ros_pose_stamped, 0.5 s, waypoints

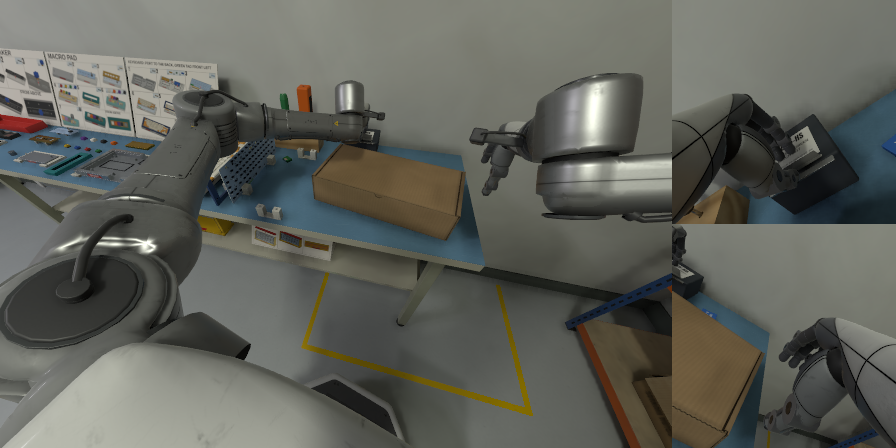R 622 -71 203, 26 0 -97, 97 3 26, 69, tips 12 8 134, 25 94 135, 7 94 135, -11 94 131. L 869 307 104, 30 7 -95, -93 -21 -31, 19, tips 15 -29 134, 25 -64 136, 6 -64 135, -11 -66 131. Base. Camera 127 36 478, 60 30 -74, 45 -89 0
right_pose: {position: {x: 0.6216, y: -0.0712, z: 0.2029}, orientation: {x: 0.690, y: 0.712, z: 0.090, w: 0.093}}
right_gripper: {position: 0.0692}
right_thumb: {thumb_x: 0.0116, thumb_y: 0.0084, thumb_z: 0.1344}
right_index: {index_x: 0.0253, index_y: 0.0938, index_z: 0.1355}
right_middle: {middle_x: 0.0066, middle_y: 0.0940, middle_z: 0.1351}
right_ring: {ring_x: -0.0112, ring_y: 0.0942, ring_z: 0.1315}
left_pose: {position: {x: 0.8689, y: 0.3066, z: 0.1036}, orientation: {x: -0.770, y: 0.618, z: -0.098, w: 0.122}}
left_gripper: {position: 0.0189}
left_thumb: {thumb_x: 0.0151, thumb_y: -0.0292, thumb_z: 0.1341}
left_index: {index_x: 0.0247, index_y: -0.0642, index_z: 0.1358}
left_middle: {middle_x: 0.0060, middle_y: -0.0645, middle_z: 0.1354}
left_ring: {ring_x: -0.0114, ring_y: -0.0663, ring_z: 0.1313}
base: {forward: 0.0000, left: 0.0000, turn_left: 0.000}

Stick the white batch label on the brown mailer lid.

right_pose: {position: {x: 0.6215, y: -0.0713, z: 0.2029}, orientation: {x: 0.690, y: 0.712, z: 0.091, w: 0.093}}
right_gripper: {position: 0.0696}
right_thumb: {thumb_x: 0.0117, thumb_y: 0.0082, thumb_z: 0.1344}
right_index: {index_x: 0.0253, index_y: 0.0940, index_z: 0.1355}
right_ring: {ring_x: -0.0112, ring_y: 0.0943, ring_z: 0.1315}
left_pose: {position: {x: 0.8618, y: 0.3060, z: 0.1013}, orientation: {x: -0.770, y: 0.618, z: -0.098, w: 0.121}}
left_gripper: {position: 0.0012}
left_thumb: {thumb_x: 0.0167, thumb_y: -0.0379, thumb_z: 0.1341}
left_index: {index_x: 0.0248, index_y: -0.0550, index_z: 0.1354}
left_middle: {middle_x: 0.0060, middle_y: -0.0552, middle_z: 0.1355}
left_ring: {ring_x: -0.0114, ring_y: -0.0565, ring_z: 0.1313}
base: {forward: 0.0000, left: -0.0001, turn_left: 0.000}
